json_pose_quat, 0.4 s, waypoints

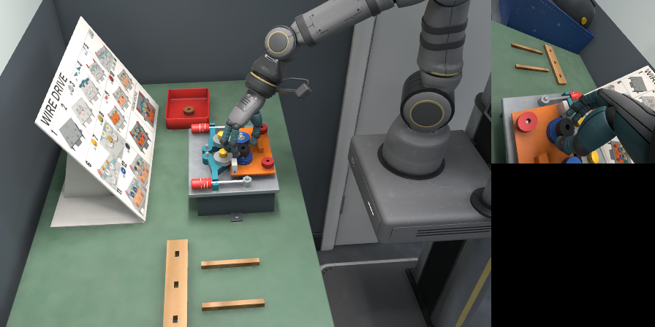R 446 45 946, -1 -1 -100, 84 54 -1, 34, tips 13 16 104, 20 62 105, 5 62 105. Base. Camera 507 832 1583, -6 -75 -66, -100 8 0
{"arm": {"position": [0.446, 0.045, 0.946], "rotation": [0.005, -0.482, -0.876, 0.006], "gripper": 0.034, "thumb": [0.013, 0.016, 0.104], "index": [0.020, 0.062, 0.105], "middle": [0.005, 0.062, 0.105]}, "base": [0.000, 0.000, 0.000]}

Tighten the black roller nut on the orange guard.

{"arm": {"position": [0.449, 0.044, 0.947], "rotation": [0.001, 0.056, -0.998, 0.001], "index": [0.020, 0.063, 0.106]}}
